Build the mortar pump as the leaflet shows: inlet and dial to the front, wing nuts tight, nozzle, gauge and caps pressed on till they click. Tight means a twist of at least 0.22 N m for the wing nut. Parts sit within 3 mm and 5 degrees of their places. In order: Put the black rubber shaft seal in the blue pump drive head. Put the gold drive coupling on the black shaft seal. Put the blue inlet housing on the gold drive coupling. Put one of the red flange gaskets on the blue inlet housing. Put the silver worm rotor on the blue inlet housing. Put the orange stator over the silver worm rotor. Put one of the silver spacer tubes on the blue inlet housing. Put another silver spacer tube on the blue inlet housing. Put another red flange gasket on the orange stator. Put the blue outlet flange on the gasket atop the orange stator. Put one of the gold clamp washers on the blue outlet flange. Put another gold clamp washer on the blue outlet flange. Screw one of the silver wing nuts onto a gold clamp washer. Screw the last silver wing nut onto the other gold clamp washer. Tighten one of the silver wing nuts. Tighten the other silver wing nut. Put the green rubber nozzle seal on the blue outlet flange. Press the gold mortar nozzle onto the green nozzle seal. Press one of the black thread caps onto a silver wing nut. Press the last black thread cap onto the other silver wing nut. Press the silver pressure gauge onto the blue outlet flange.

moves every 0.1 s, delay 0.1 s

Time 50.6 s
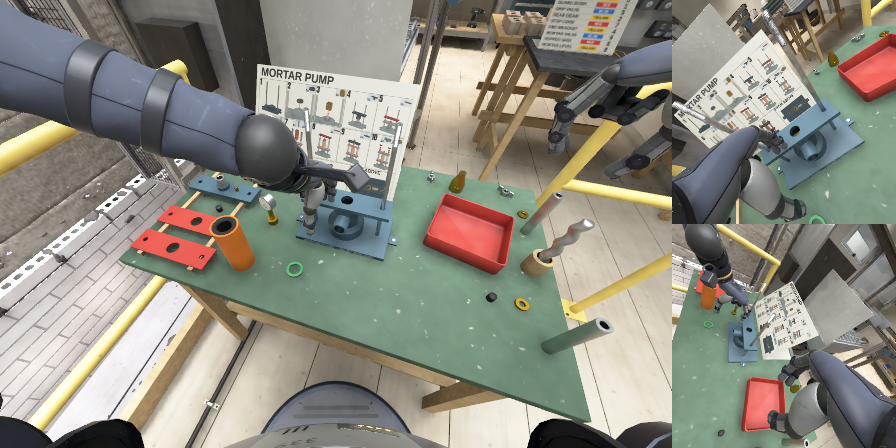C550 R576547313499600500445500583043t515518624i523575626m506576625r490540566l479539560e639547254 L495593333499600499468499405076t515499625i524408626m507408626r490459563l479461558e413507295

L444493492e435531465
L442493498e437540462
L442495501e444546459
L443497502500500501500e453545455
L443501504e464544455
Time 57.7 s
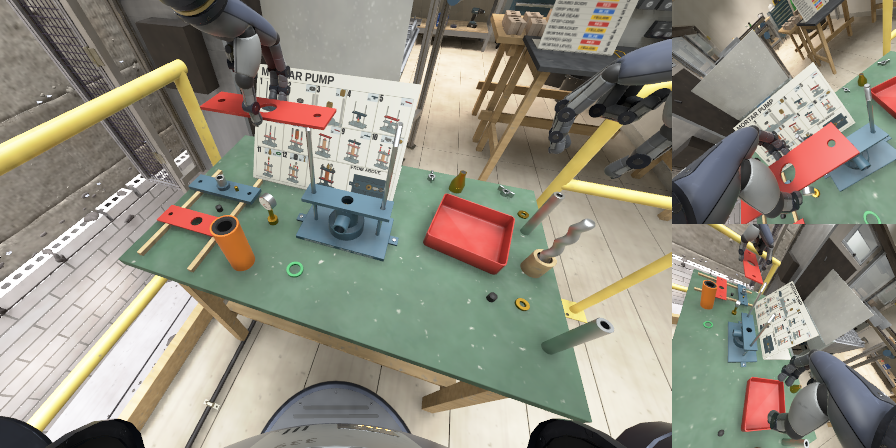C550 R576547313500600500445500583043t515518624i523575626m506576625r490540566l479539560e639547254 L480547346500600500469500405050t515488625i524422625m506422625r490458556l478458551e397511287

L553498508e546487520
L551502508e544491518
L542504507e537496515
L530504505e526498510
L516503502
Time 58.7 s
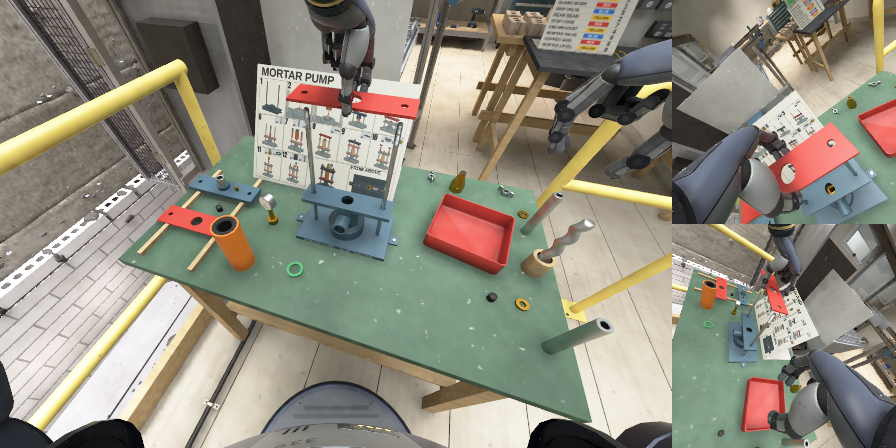C550 R576547313500600500445500583043t515518624i523575626m506576625r490540566l479539560e639547254 L509547351500600500469500405050t515488625i524422625m506422625r490458556l478458551e426504299

L500517503
L499516503501500501500
L499510501
L500508499500500500500
L500509499
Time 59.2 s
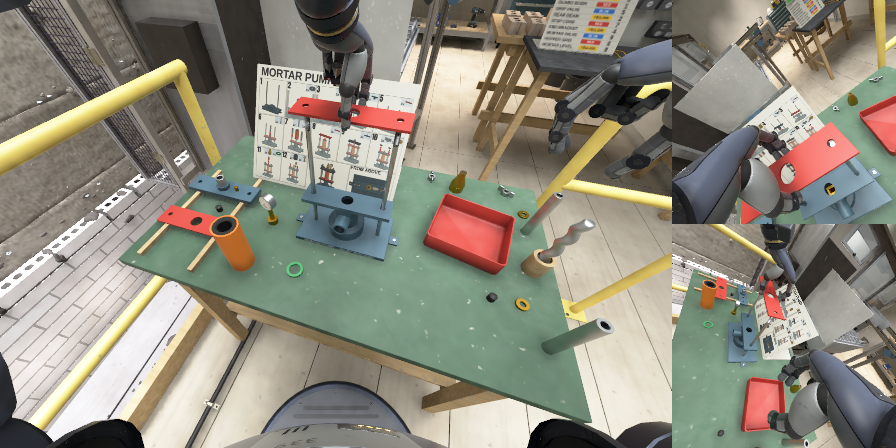C550 R576547313500600500445500583043t515518624i523575626m506576625r490540566l479539560e639547254 L509553352499600501469501405050t515488625i524423625m506422625r490458556l478458551e425507300

hold
hold
L500499500
hold
L500501500
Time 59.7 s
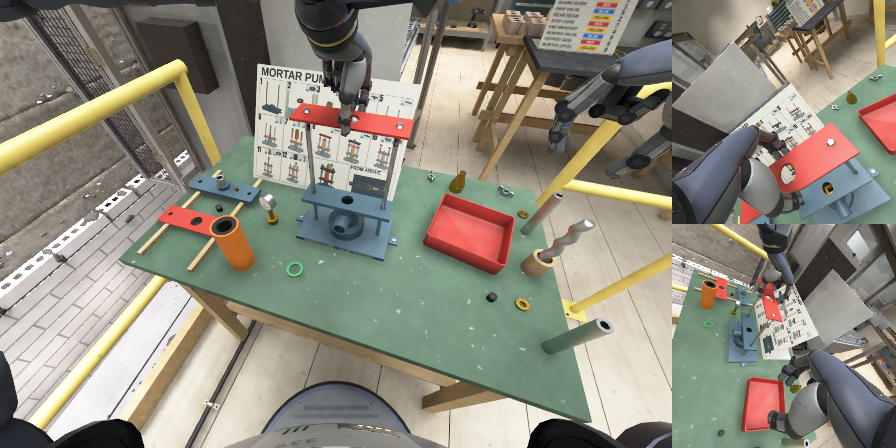C550 R576547313500600500445500583043t515518624i523575626m506576625r490540566l479539560e639547254 L509555352499600501469501405050t515488625i524423625m506422625r490458556l478458551e425508301

L500508500
L500515499e500502501
L500518499e500502501
L500519500501500500500
L500519500
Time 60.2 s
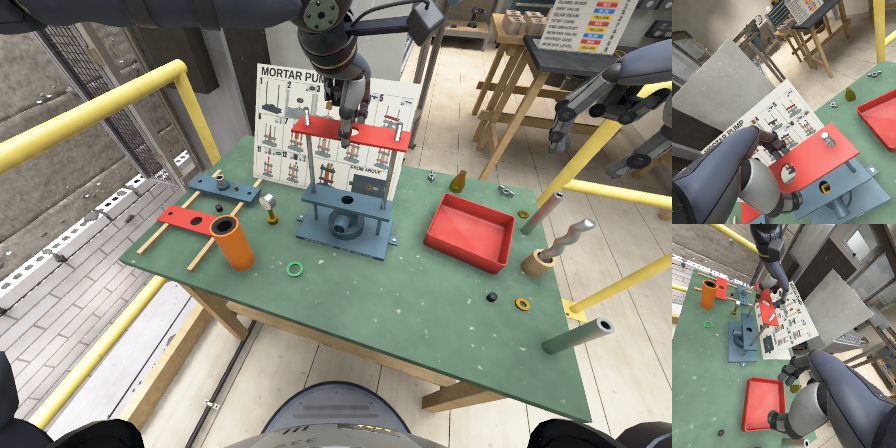C550 R576546313500600500445500583043t515518624i523575626m506576625r490540566l479539560e639547254 L509562351499600501469501405050t515488625i524423625m506422625r490458556l478458551e425508301

L500519500
L500519500
L500519500
L500519500
L500519500
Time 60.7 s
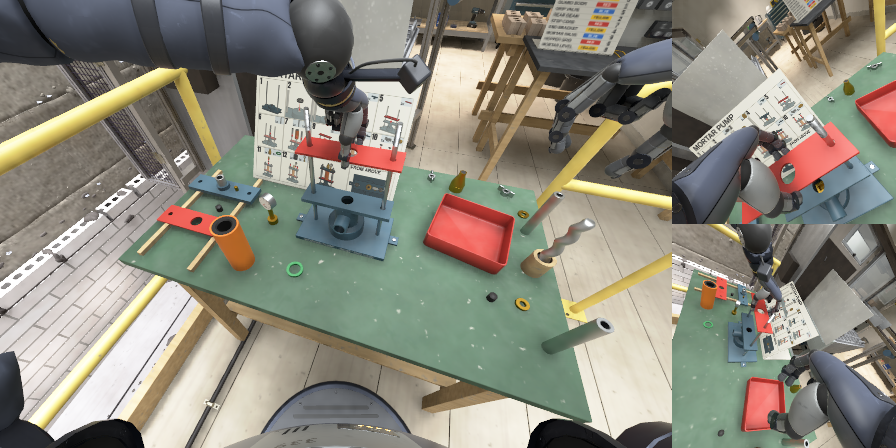C550 R576546313500600500445500583043t515518624i523575626m506576625r490540566l479539560e639547254 L509573352499600502469501405050t515488625i524423625m506422625r490458556l478458551e425512304

L500519500e502504503
L500520500
L500519500
L499519500
L499519500
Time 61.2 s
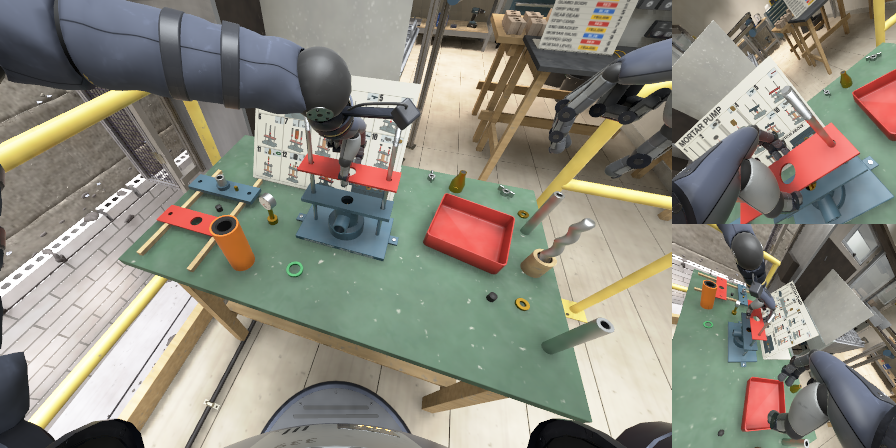C550 R576546313500600500445500583043t515518624i523575626m506576625r490540566l479539560e639547254 L509583352499600502469501405050t515488625i524423625m506422625r490458556l478458551e425516306

L500519500
L501519500
L500519500
L499519500e503506504
L500519500
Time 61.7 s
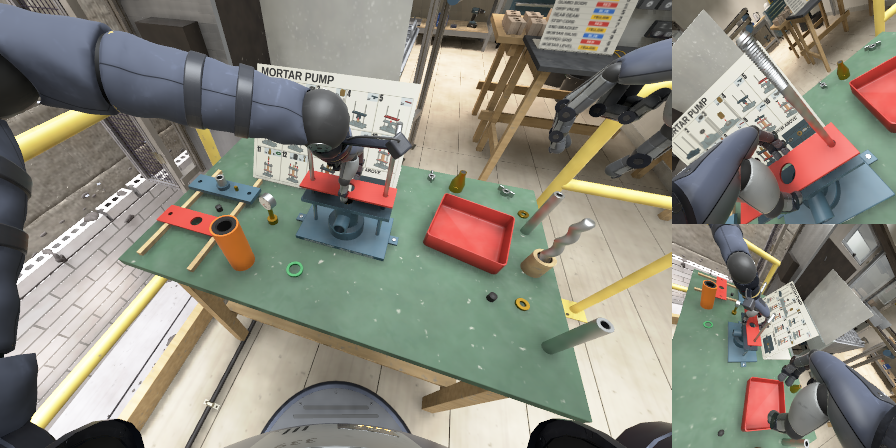C550 R576546313500600500445500583043t515518624i523575626m506576625r490540566l479539560e639547254 L509594352499600502469501405050t515488625i524423625m506422625r490458556l478458551e426521309

L500516500
L500514500
L500508500
hold
hold
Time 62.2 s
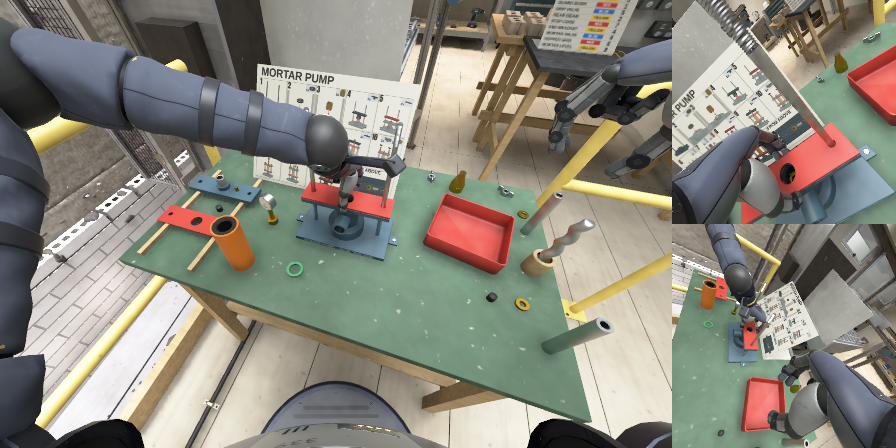C550 R576547313500600500445500583043t515518624i523575626m506576625r490540566l479539560e639547254 L509601352499600502469501405050t515488625i524423625m506423625r490458556l478458551e427525311

hold
R510508503500495500500t500503500i500498500m500498500 Lt501487499i499506500m500506499
R521518506500489499500t501508499i500496499m500496499r500500498l500500498 Lt500499500i500500501m500501500
R532527508500484500500t500503500i500498500m500498500r499500500l500500499 L500500500t500501500i500499500m500499500
R539532510500480500500t500498500i501501500r500500501 L500497500t500502500i500498500m500497500
R543535512500478500500m500501500l500500501 L500488500t500503500i500496499m500496500
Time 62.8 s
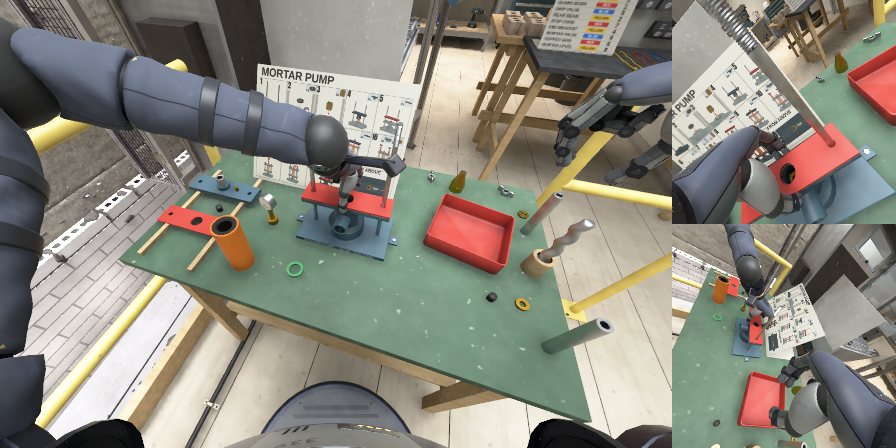C550 R584554315500600500433500574035t515523624i523572625m506573625r490540565l479539559e641551247 L509601352499600502469501405053t515490625i524422626m506422626r490458556l478458551e427525311

R543536512500477500500i500501500m500501500 L499476500t500507500i500491500m500491500r500501502l500501501
R542536511501478499500 L497464500500501500500t500505500r500503503l500502505e493481489
R539533510501480499500 L495456501500502500500t500502500r500501506l500501504e491478486
R530526507500484499500 L493453501500502500500r500501504l501502504e489481486
R520518505500488499500 L492456501499502500500r500500503l501501504e488485487
